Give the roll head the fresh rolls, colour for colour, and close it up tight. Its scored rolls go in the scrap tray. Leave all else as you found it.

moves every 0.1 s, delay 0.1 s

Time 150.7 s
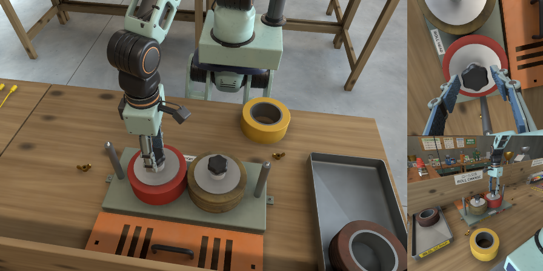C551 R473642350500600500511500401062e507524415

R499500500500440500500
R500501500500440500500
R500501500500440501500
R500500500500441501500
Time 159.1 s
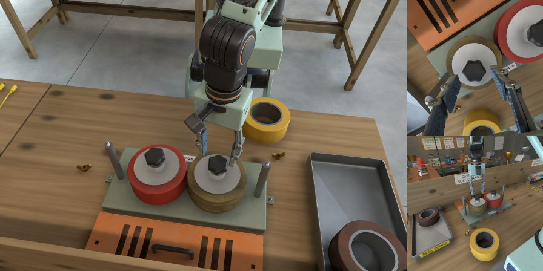C551 R511632344500600500409500541062e551526413

R502522500e511512489
R501524500e509512489
R500518500e503508492
R500510500e500504496
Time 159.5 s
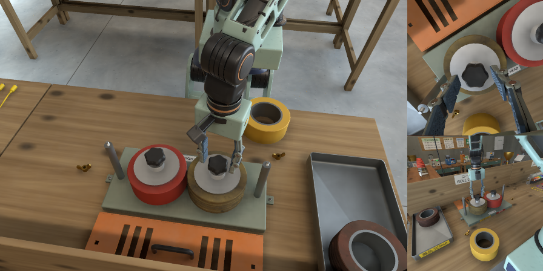C551 R511641344500600500408499540062e555531409

Re500501499
R500500500
R500500501500500500474
hold
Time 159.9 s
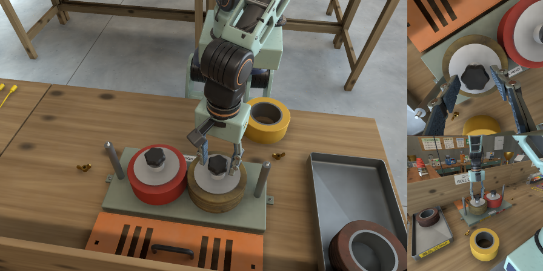C551 R511642345500600500408500540062e555531409

hold
hold
hold
hold
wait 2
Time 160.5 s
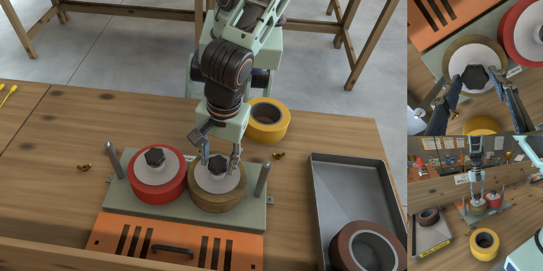C551 R511642344500600500408500540048e555531409

hold
hold
hold
hold
